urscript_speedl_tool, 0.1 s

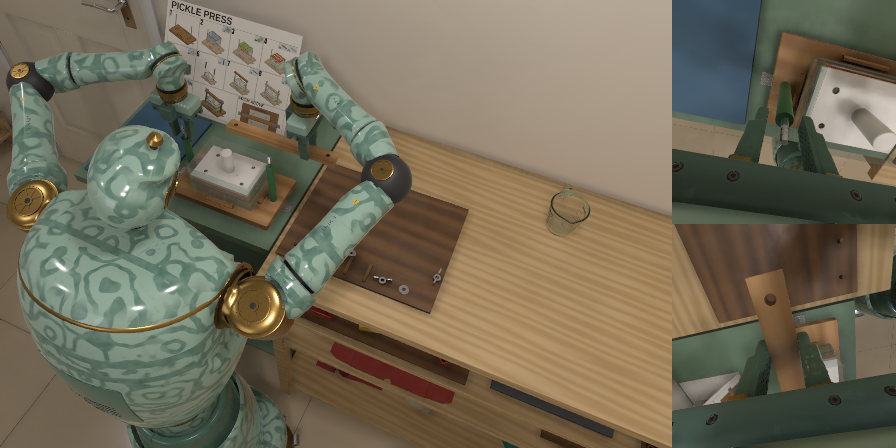R -44 903 875, 0 100 -1, -40 -1 -92, 29. L -358 963 982, -1 100 -1, 92 1 -40, 34. Base. Camera 1123, 2 81 59, 100 -2 0

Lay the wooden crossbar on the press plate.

speedl(in_tool([-0.055, -0.002, -0.001, 0.00, 0.00, 0.00]), a=5) # right
rq_move(211) # right
speedl(in_tool([0.004, -0.073, -0.146, -0.01, -0.01, -0.10]), a=5) # left
rq_move(177) # left
set_base([0.000, 0.000, 0.00])
